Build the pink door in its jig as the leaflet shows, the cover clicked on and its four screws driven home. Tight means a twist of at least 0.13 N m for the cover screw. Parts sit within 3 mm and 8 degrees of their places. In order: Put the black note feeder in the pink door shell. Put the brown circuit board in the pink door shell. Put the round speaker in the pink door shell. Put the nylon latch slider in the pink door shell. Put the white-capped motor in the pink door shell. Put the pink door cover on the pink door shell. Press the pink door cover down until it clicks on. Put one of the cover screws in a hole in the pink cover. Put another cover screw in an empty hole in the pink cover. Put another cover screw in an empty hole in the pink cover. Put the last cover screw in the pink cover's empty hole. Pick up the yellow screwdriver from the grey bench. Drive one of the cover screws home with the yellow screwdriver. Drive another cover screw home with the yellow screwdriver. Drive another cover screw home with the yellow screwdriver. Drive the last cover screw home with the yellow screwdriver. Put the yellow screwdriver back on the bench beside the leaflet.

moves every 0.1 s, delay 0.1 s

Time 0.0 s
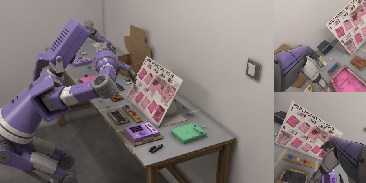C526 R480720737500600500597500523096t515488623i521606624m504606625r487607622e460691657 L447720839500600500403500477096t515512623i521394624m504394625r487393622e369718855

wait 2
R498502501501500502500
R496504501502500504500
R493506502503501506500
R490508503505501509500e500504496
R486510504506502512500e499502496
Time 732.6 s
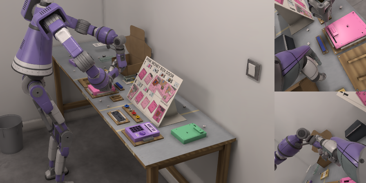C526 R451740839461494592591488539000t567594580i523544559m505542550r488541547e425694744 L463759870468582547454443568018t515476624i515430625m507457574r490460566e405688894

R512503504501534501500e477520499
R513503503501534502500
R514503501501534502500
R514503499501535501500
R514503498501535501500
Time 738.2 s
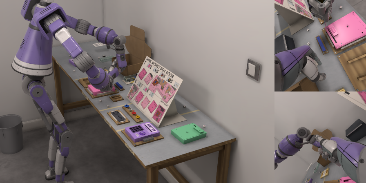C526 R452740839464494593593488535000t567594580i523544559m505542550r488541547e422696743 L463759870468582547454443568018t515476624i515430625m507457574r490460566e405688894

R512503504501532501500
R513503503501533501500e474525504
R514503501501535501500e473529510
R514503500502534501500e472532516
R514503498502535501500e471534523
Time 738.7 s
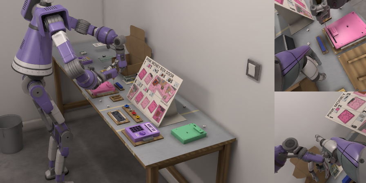C526 R461740841521494597597488478000t567594580i523544559m505542550r488541547e408708745 L463759870468582547454443568018t515476624i515430625m507457574r490460566e405688894

R514503497501537501500e471536531
R514503495501537501500e473535538
R513503493502537501500e476533544
R512503491502537500500
R511503490501535500500
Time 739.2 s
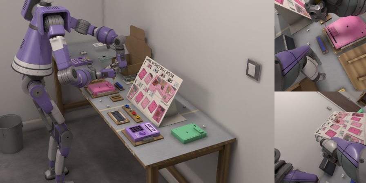C526 R471740837576494565564489424000t567594580i523544559m505542550r488541547e396725764 L463759870468582547454443568018t515476624i515430625m507457574r490460566e405688894

R509503491501531500500
R506503491502526500500
R503500493502517500500
R500496497501506499500
R497494502501491499500
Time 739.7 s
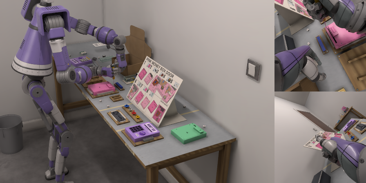C526 R475740832596495528528489405000t567594580i523544559m505542550r488541547e392730779 L463759870468582547454443568018t515476624i515430625m507457574r490460566e405688894

R494495508501475499500e508487459
R489497512501458499500e517474436
R484499514500446499500e528460426
R478500512500440500500e537448430
R476500508500440500500e544444448
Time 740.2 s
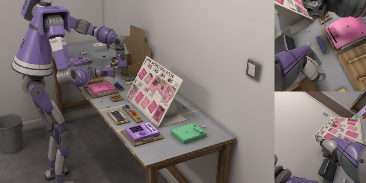C526 R468738839559492581580489441000t567594580i523544559m505542550r488541547e403715749 L463759869468582547454443568018t515476624i515430625m507457574r490460566e405688894

R476500502499443500500e545446467
R478502496498445500500e544453484
R480501492499446500500e543463500
R482502488499446500500
R484502486498446500500
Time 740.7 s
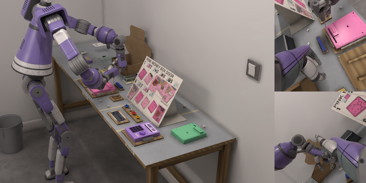C526 R453737839464492593593488534000t567594580i523544559m505542550r488541547e425694743 L463759870468582547454443568018t515476624i515430625m507457574r490460566e405688894

R486501484498448500500
R490501484498455500500
R494500487498465500500
R497500491499474500500
R498502494500482500500
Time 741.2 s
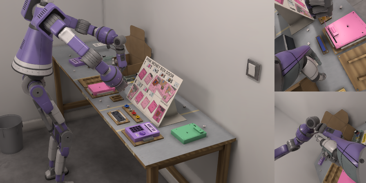C526 R445738830410494542543490590000t567594580i523544559m505542550r488541547e437695761 L463759870468582547454443568018t515476624i515430625m507457574r490460566e405688894

R499503497500489500500
hold
hold
hold
R500501500
R500503500
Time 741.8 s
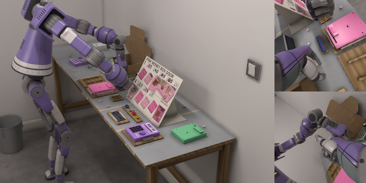C526 R444739828405494530530490595000t567594580i523544559m505542550r488541547e439696766 L463759870468582547454443568018t515476624i515430625m507457574r490460566e405688894

R499504499
R498504499500501500500
R499503501500505500500
R500503503500510500500
R501503506500516501500
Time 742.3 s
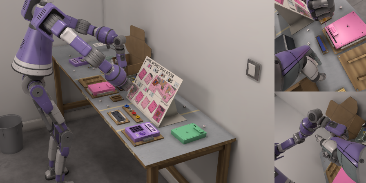C526 R444740829406495534534489593000t567594580i523544559m505542550r488541547e438696763 L463759870468582547454443568018t515476624i515430625m507457574r490460566e405688894

R502502508500522501500
R503502509500526502500
R505502510500529502500
R506503510500531502500
R508503510500532501500e480501478
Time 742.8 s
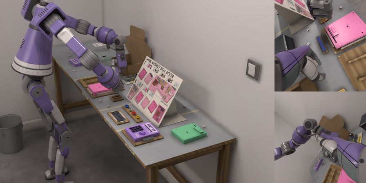C526 R446740834425495566566489575000t567594580i523544559m505542550r488541547e431694751 L463759870468582547454443568018t515476624i515430625m507457574r490460566e405688894

R509503509500531501500
R510503508501532502500
R511503507501533502500
R511503505501533501500
R512503504501533501500
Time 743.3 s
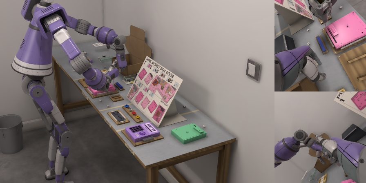C526 R454740840477495597597488523000t567594580i523544559m505542550r488541547e417699741 L463759870468582547454443568018t515476624i515430625m507457574r490460566e405688894

R514503503501534502500e469527505
R514503501502534502500e469530512
R514503500502535501500e468534519
R514503498501536501500e467535526
R514503496501537501500
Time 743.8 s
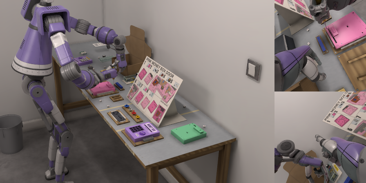C526 R464740841536494593592488464000t567594580i523544559m505542550r488541547e401714748 L463759869468582547454443568018t515476624i515430625m507457574r490460566e405688894

R514503494502536500500
R513503493502537500500
R512503491501537501500
R510503490501535501500e487521553
R508503490502531500500
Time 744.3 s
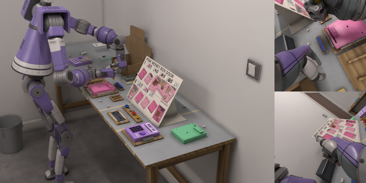C526 R472740836584494554553488416000t567594580i523544559m505542550r488541547e389728771 L463759870468582547454443568018t515476624i515430625m507457574r490460566e405688894

R506502492502524499500
R503499494501514499500
R500496497501504499500
R497494503502488499500
R493495509501471500500
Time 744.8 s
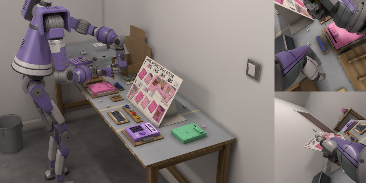C526 R475739832595494531530489405000t567594580i523544559m505542550r488541547e388730777 L463759870468582547454443568018t515476624i515430625m507457574r490460566e405688894

R487497512500456500500e517474430
R482498514500446499500e532459423
R478500511500440499500e544447430
R476501507500439500500e551442446
R476501501499442501500e552445467
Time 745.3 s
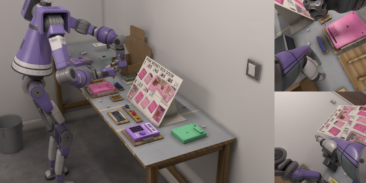C526 R464737841537492593592488463000t567594580i523544559m505542550r488541547e405709744 L463759870468582547454443568018t515476624i515430625m507457574r490460566e405688894

R478502496499445501500e550453487
R481501491499447500500e547464503
R482501487499445500500
R484502485498446500500
R487501483498450500500
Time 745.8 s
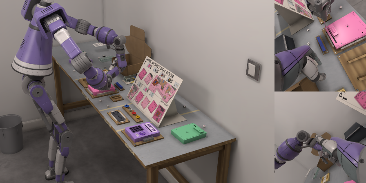C526 R450738837444492582582488555000t567594580i523544559m505542550r488541547e428694747 L463759870468582547454443568018t515476624i515430625m507457574r490460566e405688894

R491501484498457500500
R495500488498466500500
R497501491499476500500
R498502494500484500500
R499503497500490500500
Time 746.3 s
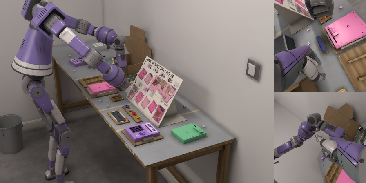C526 R444739828407494535536490593000t567594580i523544559m505542550r488541547e438696763 L463759870468582547454443568018t515476624i515430625m507457574r490460566e405688894

hold
R500500500
hold
hold
R500501500
R500502500
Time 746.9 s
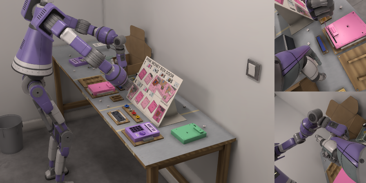C526 R444739828405494530530490595000t567594580i523544559m505542550r488541547e438697765 L463759870468582547454443568018t515476624i515430625m507457574r490460566e405688894

R499504500
R497505499
R498504500500504500500
R499504503500511500500
R501503506500518501500
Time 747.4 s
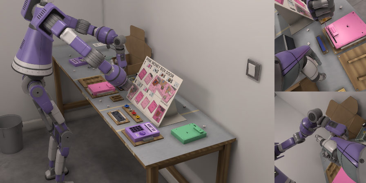C526 R444740828405494532532489594000t567594580i523544559m505542550r488541547e438697765 L463759870468582547454443568018t515476624i515430625m507457574r490460566e405688894

R502503509500524502500
R504503511500530502500
R506503512500534502500
R508503512501537502500
R510503511501538502500e473505478
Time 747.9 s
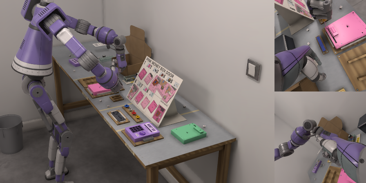C526 R447740836433495574574488566000t567594580i523544559m505542550r488541547e427695747 L463759870468582547454443568018t515476624i515430625m507457574r490460566e405688894

R512504509501539502500e471510483
R513504508501539502500e468518489
R514504506501540502500
R515504504501539502500
R516504502502540502500
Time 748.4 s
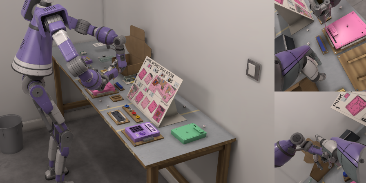C526 R457740841496494600599487503000t567594580i523544559m505542550r488541547e410705742 L463759870468582547454443568018t515476624i515430625m507457574r490460566e405688894

R516504500502540502500
R516504497502541502500e458540533
R516504495502541501500
R515504493502541501500
R514504491502542501500
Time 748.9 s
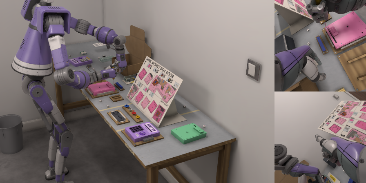C526 R467740840556494583582487444000t567594580i523544559m505542550r488541547e393720754 L463759870468582547454443568018t515476624i515430625m507457574r490460566e405688894

R513504489502541500500
R512503488502540500500e491518565
R507501490502528500500e501509545
R502497494502514500500e504503519
R498494499502496499500e504498488
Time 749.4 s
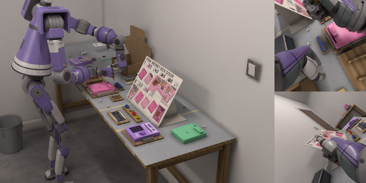C526 R475740833595495531531488406000t567594580i523544559m505542550r488541547e385731782 L463759870468582547454443568018t515476624i515430625m507457574r490460566e405688894

R495493506501479499500e505492462
R490496511501462499500e511481437
R484498514501448499500e524467422
R479500512500442499500e539453423
R476500509500440500500e551444437
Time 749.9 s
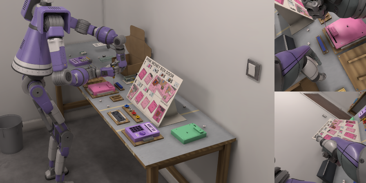C526 R468738839563492578577489437000t567594580i523544559m505542550r488541547e395719752 L463759870468582547454443568018t515476624i515430625m507457574r490460566e405688894

R476500504499441501500e557442457
R478502498499445501500e556448478
R480502493499446500500
R482501488499445500500
R483501485498445500500
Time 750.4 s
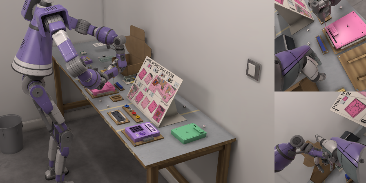C526 R453738840468492594594488531000t567594580i523544559m505542550r488541547e422696742 L463759870468582547454443568018t515476624i515430625m507457574r490460566e405688894

R486501483498447500500
R489501484498453500500
R493501487499463500500
R496501490499472500500
R498502493500481500500
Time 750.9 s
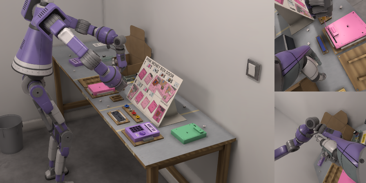C526 R445738831412493548548489587000t567594580i523544559m505542550r488541547e435695757 L463759870468582547454443568018t515476624i515430625m507457574r490460566e405688894

R499503496500488499500
R499502499500494499500
hold
hold
R500501500
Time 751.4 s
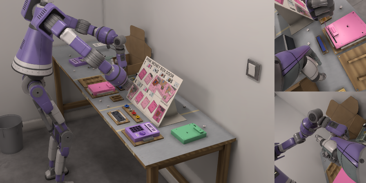C526 R444739828405494530530490595000t567594580i523544559m505542550r488541547e438697765 L463759870468582547454443568018t515476624i515430625m507457574r490460566e405688894

R500503500
R499505499
R497505499500501500500
R498504502500507500500
R500503505500514501500
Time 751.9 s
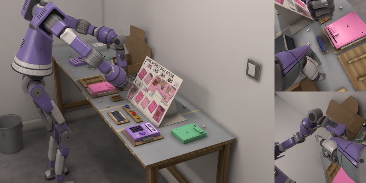C526 R444740828405495531531489594000t567594580i523544559m505542550r488541547e437697764 L463759870468582547454443568018t515476624i515430625m507457574r490460566e405688894

R502503507500521502500
R503503509500527502500
R504503511500532502500
R506503512501535502500
R509503512501538502500e475502475
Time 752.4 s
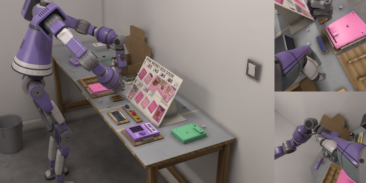C526 R446740834424495564564488576000t567594580i523544559m505542550r488541547e430696751 L463759870468582547454443568018t515476624i515430625m507457574r490460566e405688894

R511503511501539502500e472507480
R513504509500539502500
R514504507501539502500
R515504505501540502500
R516504503501540502500
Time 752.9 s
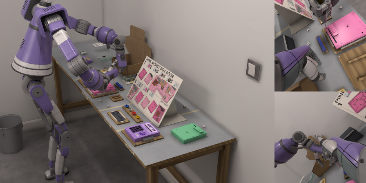C526 R456740841488494599598487511000t567594580i523544559m505542550r488541547e411704741 L463759870468582547454443568018t515476624i515430625m507457574r490460566e405688894

R516504501501539502500e454538518
R516504499502540502500e455540529
R516504496502541501500
R515504494501541501500
R515504492502542501500
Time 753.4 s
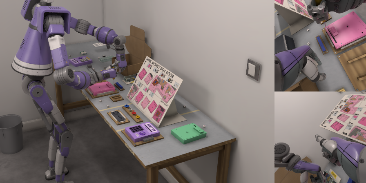C526 R466740840548494587586487451000t567594580i523544559m505542550r488541547e393719751 L463759870468582547454443568018t515476624i515430625m507457574r490460566e405688894

R514504490502542500500
R512504488502540500500e489520564
R510503488502536500500e501512557
R505499492502523500500e504505534
R501495496502508499500e501501510
